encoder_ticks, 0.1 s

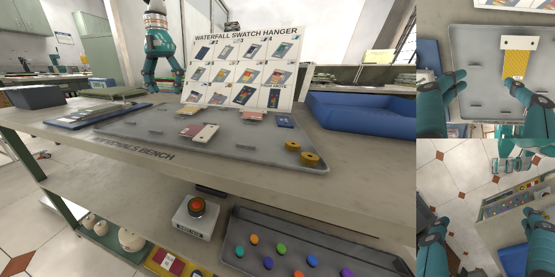R joints 116 94 -39 137 134 -107 -8, 286 -240 256, 0 -1 -100, 0 100 -1, 126, tips 0 -75 146, 12 74 147, -12 74 147. L joints 97 113 -77 110 -76 77 -49, 415 474 80, 0 0 -100, 37 -93 0, 67, tips 0 43 145, 12 -42 147, -12 -42 147. Torso joints 367. Base. Camera 161 61 138, 66 60 -45, 67 -74 0
3370,3115,1605,3609,3574,829,1956,126,0,-75,146,12,74,147,-12,74,147,3146,3339,1173,3299,1187,2925,1487,67,0,43,145,12,-42,147,-12,-42,147,367,0,0,2048

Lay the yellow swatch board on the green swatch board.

3370,3115,1605,3610,3574,829,1956,126,0,-75,146,12,74,147,-12,74,147,3149,3249,1194,3278,1159,2939,1564,67,0,43,145,12,-42,147,-12,-42,147,367,0,0,2048
